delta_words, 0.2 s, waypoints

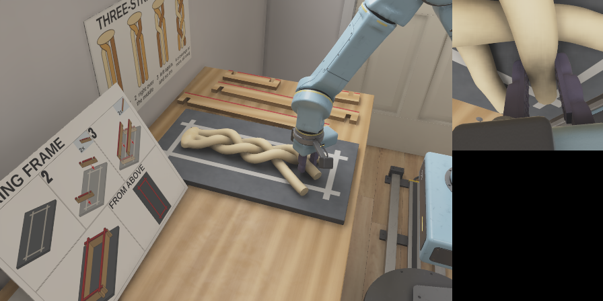R 190 647 764, 0 100 1, 87 -1 49, 23. Base. Camera 687, 0 62 79, 100 0 0

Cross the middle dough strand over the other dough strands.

R down 1 tipaway 0 close 2
